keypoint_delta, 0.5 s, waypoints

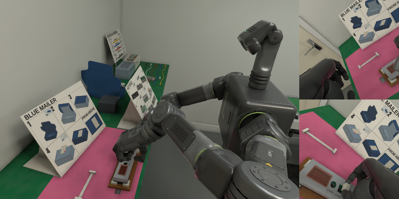R -48 649 758, 0 100 1, -98 0 19, 5, tips 15 32 125, 16 59 126, 6 45 63, -10 43 56, -22 42 51. L -25 494 545, -1 100 0, 99 1 -16, 14, tips 17 -27 107, 17 -67 108, 6 -43 74, -10 -40 66, -21 -39 60. Base. Camera 726, 4 44 90, 100 -8 0

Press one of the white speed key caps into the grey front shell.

R500506498495500500504500498t501517495i503482493m500499501r500499500l501500500 L500500500504501500496500501t500500500i500500500m500500499r500501500l500500499 B500500500
